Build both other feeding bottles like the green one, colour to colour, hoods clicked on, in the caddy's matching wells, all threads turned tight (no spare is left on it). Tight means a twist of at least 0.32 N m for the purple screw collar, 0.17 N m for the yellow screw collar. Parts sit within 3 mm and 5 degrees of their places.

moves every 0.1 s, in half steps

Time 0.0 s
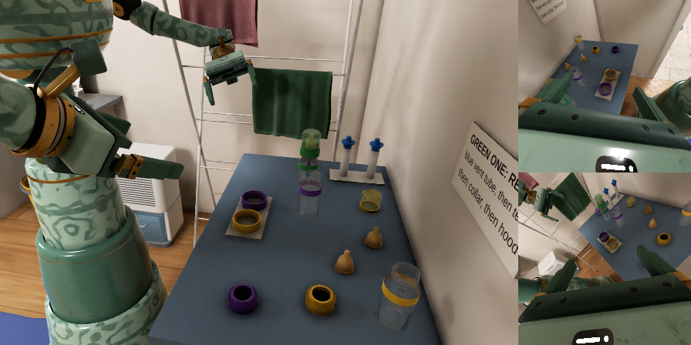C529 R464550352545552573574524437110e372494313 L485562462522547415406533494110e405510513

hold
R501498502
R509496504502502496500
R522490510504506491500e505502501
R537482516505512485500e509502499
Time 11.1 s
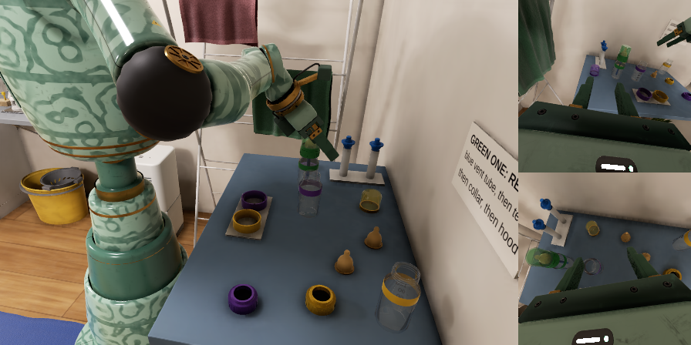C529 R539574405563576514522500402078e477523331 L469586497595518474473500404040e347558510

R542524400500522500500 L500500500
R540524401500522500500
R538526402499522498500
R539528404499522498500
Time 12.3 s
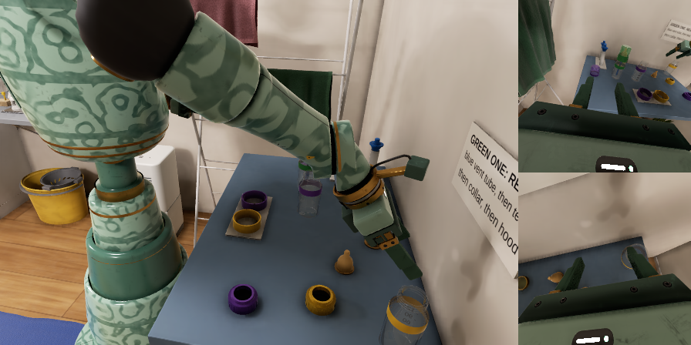C529 R562592346564576488480500402078e476508324 L469586497595518473473500404040e347558511

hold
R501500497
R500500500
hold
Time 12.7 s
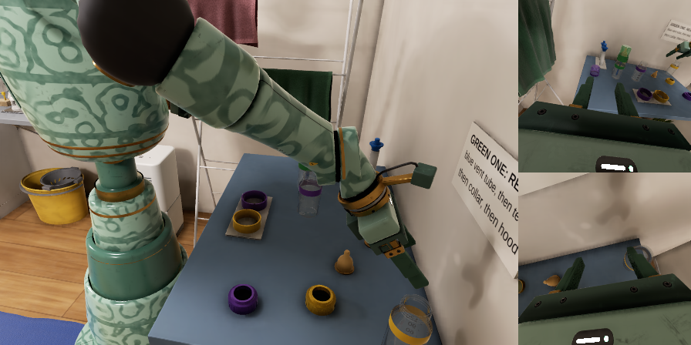C529 R563593344564576487480500402078e476509325 L469586497595518473473500404040e347558511

R499500498500502500500
R497496488499506498500
R495494471499510498500
R490496443499512498500
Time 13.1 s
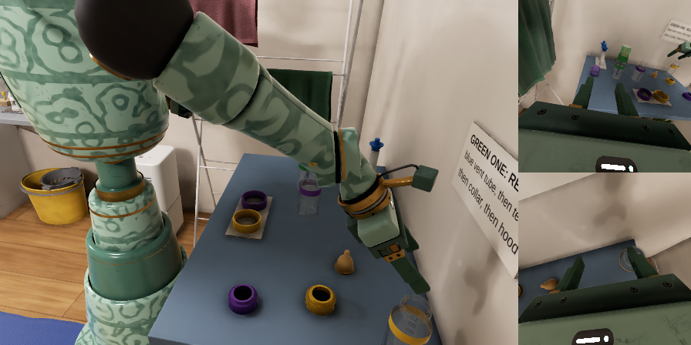C529 R563592340564575483475500403078e476508324 L469586497595517473473500404040e347558511

R488502426500514500500
R490502434500512500500
R493502456499508498500
R496500477499504498500
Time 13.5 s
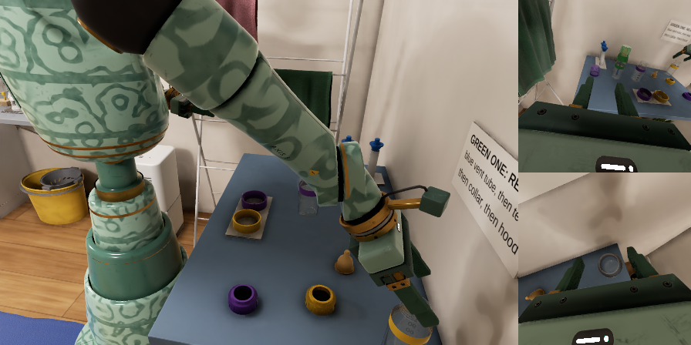C529 R560593328563575479468500405078e476502323 L469586497595517473473500404040e347558511

hold
hold
hold
R501508502
R499520503
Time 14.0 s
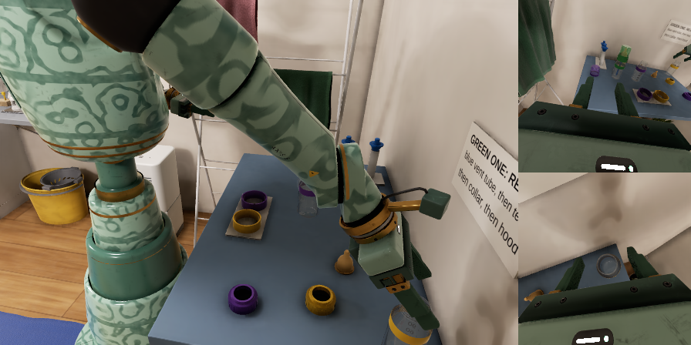C529 R560594327563575479468500405078e476503323 L469586497595517473473500404040e347558511

R498538501
R500552500e483568507
R500558500e484574512
R498558501
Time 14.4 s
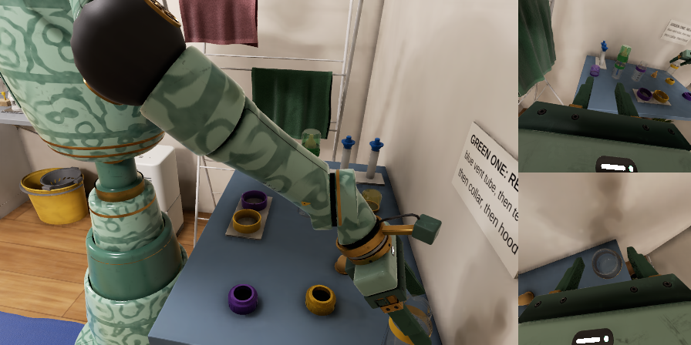C529 R560604327562575478468500405078e473515325 L469586497595518474473500404040e347558511

R500544500
R500528500
R500512500
hold
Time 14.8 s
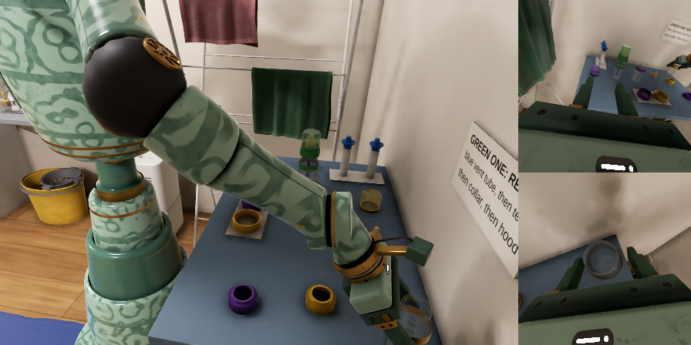C529 R560611327563575478468500405078e472523327 L469586497595518473473500404040e347558511

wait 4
R499498498
hold
hold
hold
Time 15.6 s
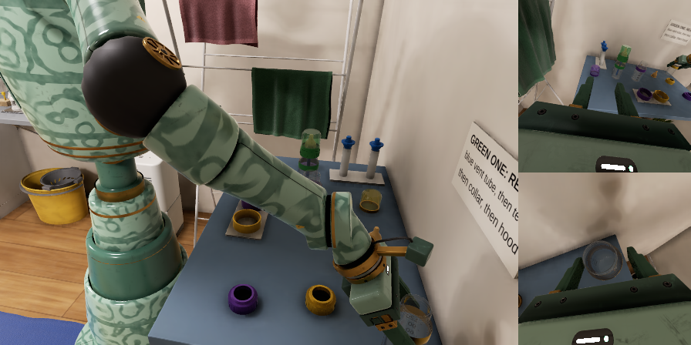C529 R560611327563575478468500405078e472522327 L469586497595518473473500404040e347558511

R500498500500500500470
hold
hold
hold
R498492501
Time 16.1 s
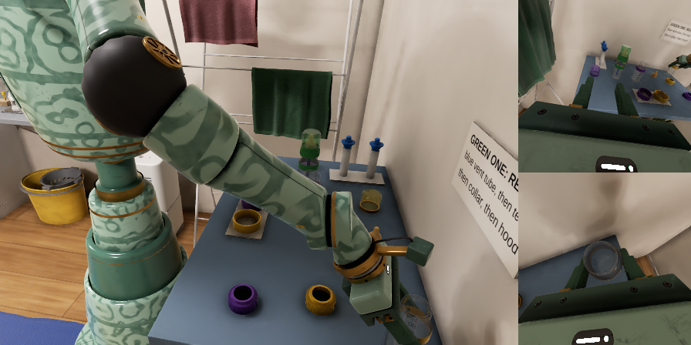C529 R560611327563575478468500405055e472522327 L469586497595518474473500404040e347558511

R498480501500500500492
R493464511500498500500
R477450529500492500500
R457450554500488500500
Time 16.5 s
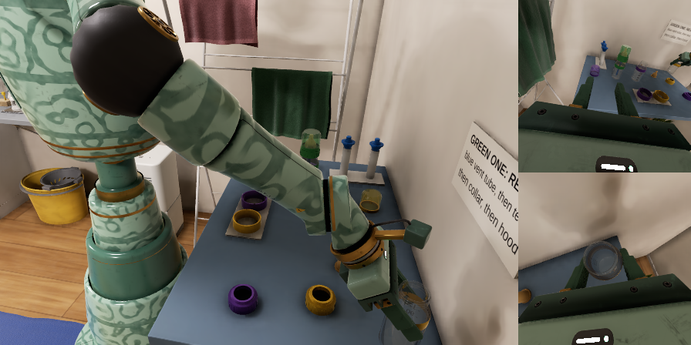C529 R558604330563575480470500405055e472514324 L469586497595518473473500404040e347558511

R443464577501486502500
R435476588501486502500
R433482589500486500500
R431486588500486500500
